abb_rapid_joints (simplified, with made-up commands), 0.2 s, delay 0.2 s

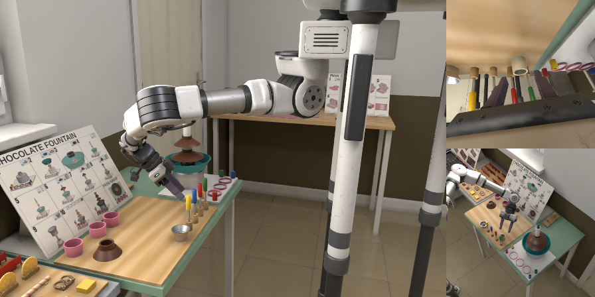R joints -43 91 116 98 54 78 -62, 606 -71 80, -59 -22 -78, 35 -94 0, 54. Torso joints 673. Base. Camera 176 947 562, 26 -92 -29, -96 -27 0
MoveAbsJ [-43.0,91.0,116.4,97.8,54.0,78.1,-62.4], v10, fine, tool0;
g_MoveTo 53.6;
Set_torso [673.3];
Set_base [0.0,0.0,0.0];

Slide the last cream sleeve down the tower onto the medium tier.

MoveAbsJ [-42.9,90.8,117.0,98.0,54.7,77.6,-62.4], v20, fine, tool0;
